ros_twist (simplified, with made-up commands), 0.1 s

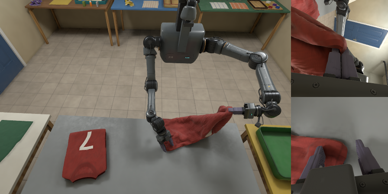R 719 -81 819, 44 39 -81, 67 -74 0, 63. L 598 273 1123, -17 -94 -31, -6 -30 95, 6. Base. Camera 1201 -210 1937, -64 -4 -76, -6 100 0

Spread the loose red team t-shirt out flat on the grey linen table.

right_twist: {linear: {x: 0.004, y: -0.002, z: -0.026}, angular: {x: 0.00, y: 0.00, z: 0.00}}
right_gripper: {position: 0.063}
left_twist: {linear: {x: 0.000, y: 0.000, z: 0.000}, angular: {x: 0.00, y: 0.00, z: 0.00}}
left_gripper: {position: 0.000}
cmd_vel: {linear: {x: 0.000, y: 0.000}, angular: {z: 0.00}}
